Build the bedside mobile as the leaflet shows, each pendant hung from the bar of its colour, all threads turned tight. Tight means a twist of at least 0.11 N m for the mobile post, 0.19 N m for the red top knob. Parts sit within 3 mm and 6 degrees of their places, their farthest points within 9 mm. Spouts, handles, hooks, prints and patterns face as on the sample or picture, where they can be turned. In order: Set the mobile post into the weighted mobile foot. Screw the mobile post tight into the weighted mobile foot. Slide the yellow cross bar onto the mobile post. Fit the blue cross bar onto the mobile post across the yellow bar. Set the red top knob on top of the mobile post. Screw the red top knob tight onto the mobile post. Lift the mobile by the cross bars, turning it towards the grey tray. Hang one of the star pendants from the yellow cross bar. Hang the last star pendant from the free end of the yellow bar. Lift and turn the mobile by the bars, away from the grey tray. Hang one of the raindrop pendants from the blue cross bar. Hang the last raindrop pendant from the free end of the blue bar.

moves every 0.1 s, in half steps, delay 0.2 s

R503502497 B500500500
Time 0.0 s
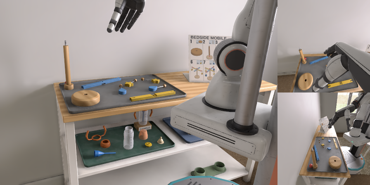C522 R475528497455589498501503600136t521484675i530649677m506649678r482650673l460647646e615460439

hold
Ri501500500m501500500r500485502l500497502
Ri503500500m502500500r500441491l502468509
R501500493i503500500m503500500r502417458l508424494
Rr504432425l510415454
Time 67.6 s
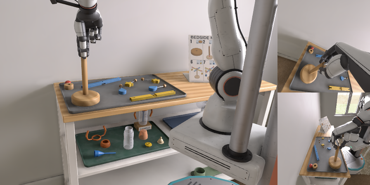C522 R445555488499600499488501599014t521547677i534582678m509583678r485561579l469560572e564483445

R503508497500508497500t500499500i500502500m500502500
R503506497500476497500t500498500i500503500m500503500
R501504496500450497500t500495499i500507500m500507500r500499502l500499502
R504498495500428500500t500494500i500507500r500500505
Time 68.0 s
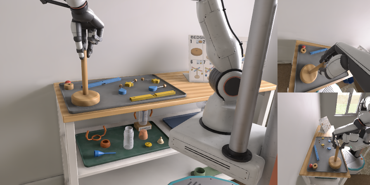C522 R445555488499600499517501599018t521545677i534584678m509584677r485561579l469560572e555487445

R504498495500416503500t500496500m500504500r500499506l501497507
R502496494500412503500t500501500r500499504l502496506
R502496494500412503500m500501500r501496506l501498507
R504498495500420503500r501497505l501499506
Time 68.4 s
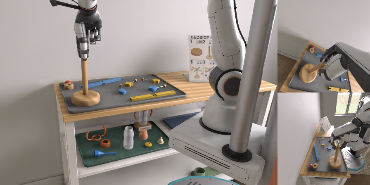C522 R446556488502600499461502592031t521539677i534592678m509591677r485560585l469557577e573481446

R503498497499432504500r500498505l500501504
R503498497499438504500l501500502
R503496497499444504500r500500503
R501496496499448504500
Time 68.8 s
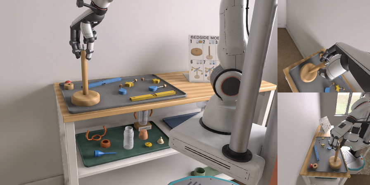C522 R445556488502600499417502555029t521541676i534592678m509592678r486557592l469556584e582480446

R501498496499450504500
R501498496499448502500
R501498496499444502500
R501500496499442502500
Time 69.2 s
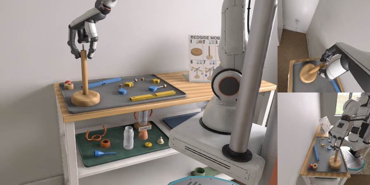C522 R446556488500600500402500518029t521541676i534592678m509592678r486557594l470555584e582480447

R500498497499440502500
R501500496497438500500
R501500496497434500500
R501500496497426500500
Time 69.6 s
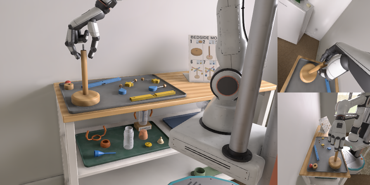C522 R445555488500600501403500474029t521541676i534592678m509592678r486557594l470555584e574481452

R501500496498420499500
R501500496498418499500
R502500494497418497500
R502502494497426497500
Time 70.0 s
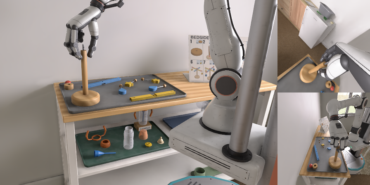C522 R445555488499600501427500432029t521541676i534592678m509592678r486557594l470555584e564485458

R504506493497438497500
R506510490497458495500
hold
hold
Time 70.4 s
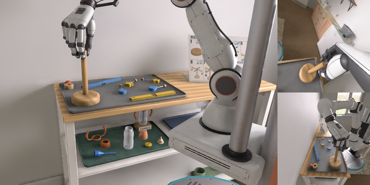C522 R445554488497600500473500404029t521541676i534592678m509592678r486557594l470555584e548494467

hold
hold
R509510492
hold
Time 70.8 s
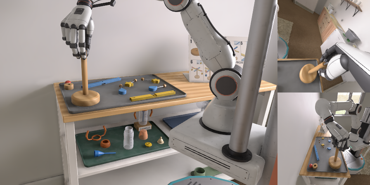C522 R445555487499600499481499402029t521541676i534592678m509592678r486557594l470555584e544496468

hold
R508508494500498497500t500503500i500496500m500497500
Rt500504500i500494500m500496500
Rt500504500i500494499m500496500
Rt500504500i500494499m500496500
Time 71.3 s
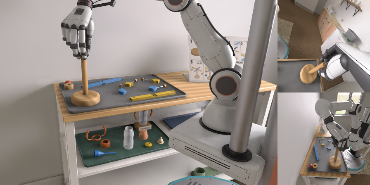C522 R445555488500600499481499402028t521542676i534591678m509591678r486557594l470555584e544497468

Rt500503500i500495500m500496500
Rt500503500m500496500
Rt501504499i499499499m500499499
Rt502514496i498495498m500495498r500501497l500501497
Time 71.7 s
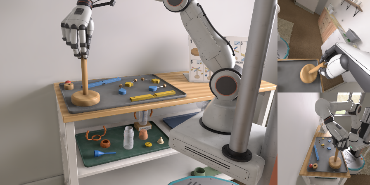C522 R445555488500600499482499402017t521546677i534584678m509586678r486557594l470555584e544497468

Rt502523492i498491496m500490495r500500496l501500496
Rt502524492i498489496m499489495r500500496l501501496
Rt502524492i498488496m499488495r500500496l501501496
Rr499500496
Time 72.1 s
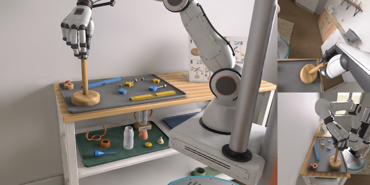C522 R445555488500600499482499402014t522549676i534583678m509585677r486557591l470556582e544497468

Rr499500496l500501497
Rr500501496l500501497
R508510491
R508512491r500501496l500501497
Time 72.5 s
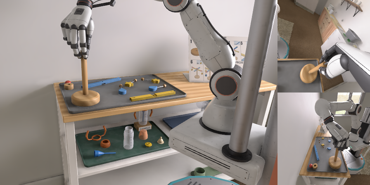C522 R445555488500600499482499402013t522549676i534582678m508585677r486557586l470557577e544497468

R508512491498502499500
R505508491500514500500r499501497l500501498
R504506493500528500500
R502506494500540500500r500502499l500501499
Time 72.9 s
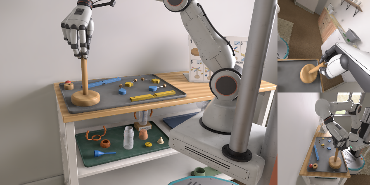C522 R445555488500600499481499402013t521549676i534582677m508584677r486558582l469559574e544496468

R502506494502548501500
R501506496502552501500r500502499
R501506496502552501500
R501506496502554501500
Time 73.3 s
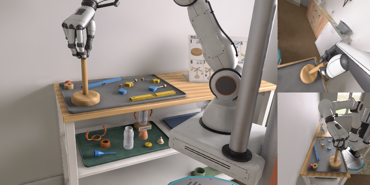C522 R445555487500600499455499411013t521549676i534582677m508584677r486560580l469560572e553491465

R501506496502552501500
R503506497502552501500
R503506497502552501500
R501506496503552503500
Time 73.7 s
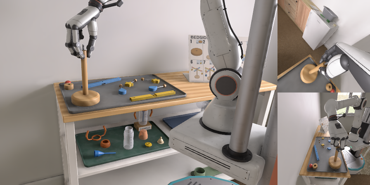C522 R445555487501600499424500435013t521549676i534582677m508584677r486561580l469560572e564485458

R500508497503552503500
R500506497502552501500
R501506498503552500500
R501508498503552500500
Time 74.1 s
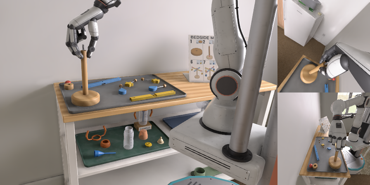C522 R445555487500600498405499469013t520549676i534582677m508585677r486561580l469560572e574481452

R501508498503552500500
R501508498504552498500
R501508498504554498500t509523493i497491497m500486495
R504508495503554500500
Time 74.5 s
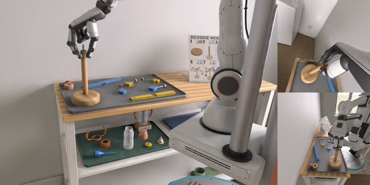C522 R445555487500600498400500507012t516550675i534581677m509586678r486561580l469560572e581480448

R505508497503552500500t513522493m499485494
R504508495503552497500
R503502497500498500500t515522493m498483493
hold
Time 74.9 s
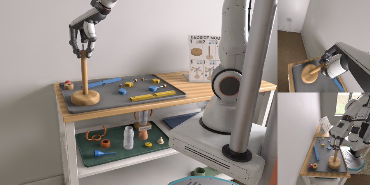C522 R445556488499600499413500549012t513551675i533579677m509588678r486561580l469560572e583480446

Rt516523492
hold
hold
R501502496500494500500
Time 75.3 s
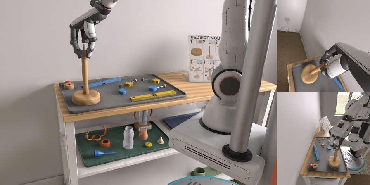C522 R445556488499600498410500543012t515550675i533579677m508587678r486561580l469560572e584480446

R501502496500488500500t512518495i499494498m500488496
R500502494500492500500t504506498i500498499m500496498
R500502494500498500500t499500500i499500500m500501500
Rt499499500i499501500m500502500
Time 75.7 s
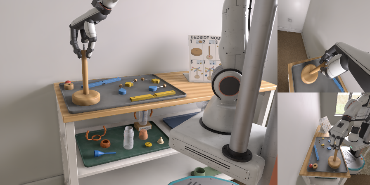C522 R445556488499600498408500538012t516550676i533580677m508587678r486561580l469560572e584480446

Rt500499500i500502500m500502500
Rt500499500i500503500m500502500
Rt501495500i500508500m500505500r500499502l500499502
Rt504491500i500512500m500507500r500496504l500500504
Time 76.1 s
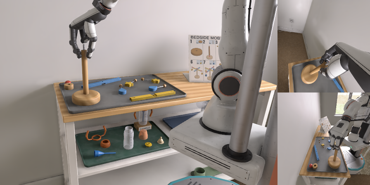C522 R445556488499600498407500537017t515547676i533581677m508589678r486561580l469560572e583480446

Rt505492501i501510501m501504500r500498508l500498505
Rt504496501r500499506l501497508
Rr500500504
Rr500500503l501500502
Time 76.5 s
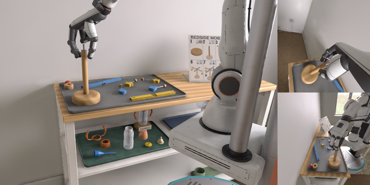C522 R445556488499600498407500537035t519538676i534593678m509595678r486558586l468558577e583480446

Rt501500500r500500503l501500502
Rr500500503
Rr500500503
Rr500500503l500499502
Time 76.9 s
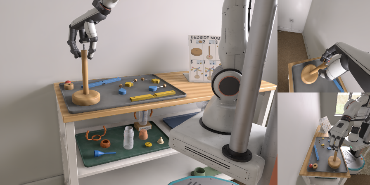C522 R445556488499600498407500537035t521538677i534594678m509595678r486557590l470557582e583480446

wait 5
R501500493
hold
hold
hold
R501496496
R501492496
R501482496
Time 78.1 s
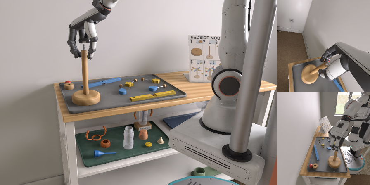C522 R445556488499600498407500537035t521538677i534594678m509595678r486557594l469555585e583480446

R501472493
R501462493
R502462494502500501500t500501500m500499500
R501462496502504504500
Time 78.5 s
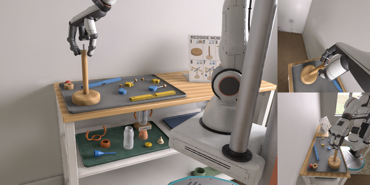C522 R445551488499600498407500537035t521538677i534594678m509595678r486557594l469555585e584480446

R504470495504508508500
R505480497505514512500
R508490499507520516500
R508498499507526519500
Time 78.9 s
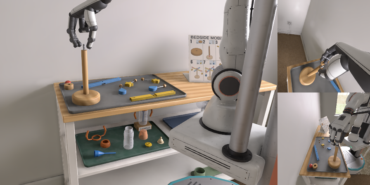C522 R445544488495600499408496540034t521539677i534594678m509594678r486557594l469555585e586480445

R510502498506530521500
R510504498503530521500
R508506499502530520500
R507506501500530516500
